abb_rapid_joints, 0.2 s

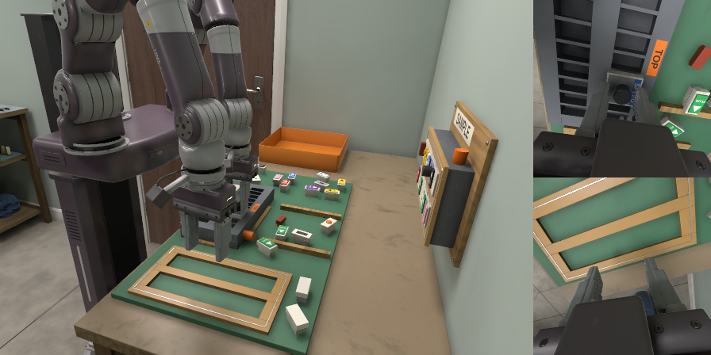R joints 19 19 27 109 -1 25 -99, 377 -300 127, -1 0 -100, 99 -15 0, 55. L joints -42 30 24 105 0 20 133, 325 -51 83, 0 0 -100, 100 0 0, 32. Torso joints 725. Base. Camera 630 -747 481, -28 87 -40, 95 32 3
T_ROB_R: MoveAbsJ [18.9,19.4,26.9,109.2,-0.9,24.6,-99.4], vmax, fine, tool0;
T_ROB_R: g_MoveTo 54.8;
T_ROB_L: MoveAbsJ [-42.2,30.4,24.4,104.9,-0.5,20.3,132.9], vmax, fine, tool0;
T_ROB_L: g_MoveTo 32.4;
Set_torso [725.1];
Set_base [0.0,0.0,0.0];

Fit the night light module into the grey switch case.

T_ROB_L: MoveAbsJ [-42.2,29.2,23.8,105.4,-0.5,21.7,132.3], vmax, fine, tool0;
Set_base [0.1,0.0,0.0];
